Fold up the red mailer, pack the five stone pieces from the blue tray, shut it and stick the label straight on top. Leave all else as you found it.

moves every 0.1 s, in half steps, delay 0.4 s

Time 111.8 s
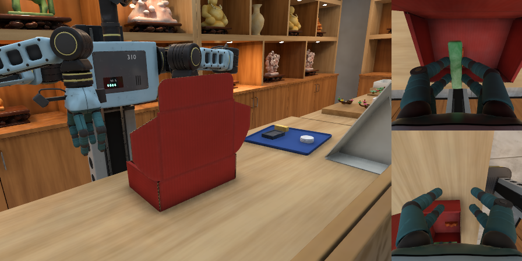C516 R432542395500600500440500580050t518467631i519533631m481533631r481467631e358502400 L487551421500600501421501439016t519514631i519482631m481484631r481516630e523501491

L501592502
L502558503t500489496i500518493m500518493r500484494
L502526503t500496499i500506498m500506498r500495498
Lt500501500i500499500m500499500r500501500
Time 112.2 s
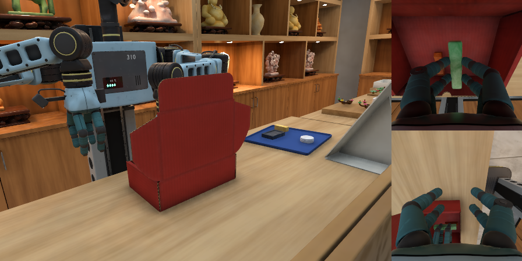C516 R432542395500600500440500580050t518467631i519533631m481533631r481467631e358502400 L478565413500600501421501439016t519514631i519482631m481484631r481516630e513506482

Lt500503500i500497500m500497500r500503500
Lt500505500i500495500m500495500r500504500
hold
Lt500503500i500499500
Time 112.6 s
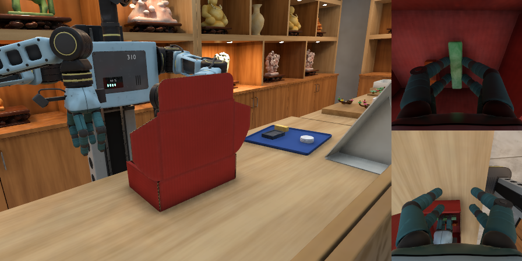C516 R432542395500600500440500580050t518467631i519533631m481533631r481467631e358502400 L478575413500600500421500439018t519516631i519481631m481483631r481517631e512511482

Lt500502500
hold
hold
hold
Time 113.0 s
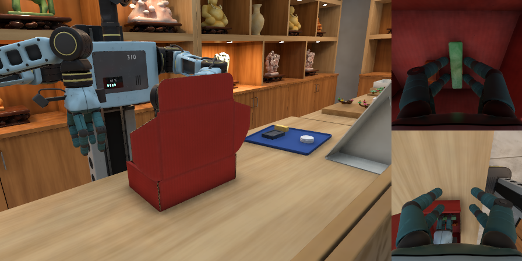C516 R432542395500600500440500580050t518467631i519533631m481533631r481467631e358502400 L478575413500600500421500439028t519521631i519477631m481478631r481521631e512511482

Lr500501500
L503500505
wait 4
L500488504
L500472504
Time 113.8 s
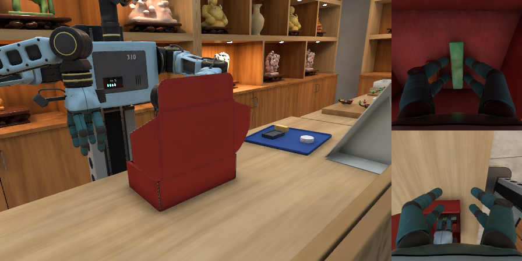C516 R432542395500600500440500580050t518467631i519533631m481533631r481467631e358502400 L479575413500600500421500439028t519522631i519478631m481478631r481522631e512511482

L499446503500500500500
L501422502
L499402503
L505396508t500506500i500495500m500495500r500505500
L536422532t500512500i500488500m500488500r500512500
